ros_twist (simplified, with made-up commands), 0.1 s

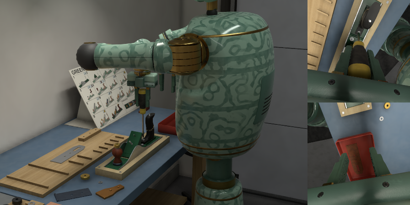R 339 -207 1091, 1 1 -100, 100 -1 1, 42. L 352 -3 1082, 0 -1 -100, -98 -19 0, 29. Base. Camera -441 1504 1616, 42 -86 -30, -90 -44 0

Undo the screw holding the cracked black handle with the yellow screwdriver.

right_twist: {linear: {x: 0.000, y: 0.000, z: 0.000}, angular: {x: 0.00, y: 0.00, z: 0.00}}
right_gripper: {position: 0.042}
left_twist: {linear: {x: 0.003, y: -0.004, z: -0.003}, angular: {x: -0.03, y: -0.02, z: -2.16}}
left_gripper: {position: 0.019}
cmd_vel: {linear: {x: 0.000, y: 0.000}, angular: {z: 0.00}}
